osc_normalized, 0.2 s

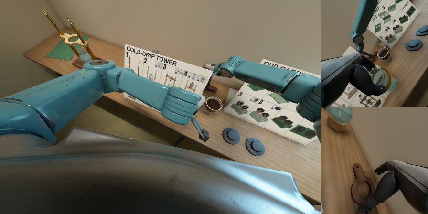R 624 -166 823, 0 0 -100, 96 29 0, 96, tips 15 -12 123, 21 104 125, 4 106 125. L 321 -72 947, 0 0 -100, -87 50 0, 52, tips 16 -12 124, 21 -78 125, 4 -79 126. Base. Camera 126 12 1351, 43 9 -90, 20 -98 0

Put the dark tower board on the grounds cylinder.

[0.000, 0.000, -0.032, 0.000, 0.000, 0.000, -1.00, 0.000, 0.000, 0.000, 0.000, 0.000, 0.000, 0.000, 0.000, 0.000, 0.000, 0.000, 0.000, 0.000, 0.000, 0.000, 0.24, 0.000, 0.000, 0.000, 0.000, 0.000, 0.000, 0.000, 0.000, 0.000, 0.000, 0.000, 0.000]
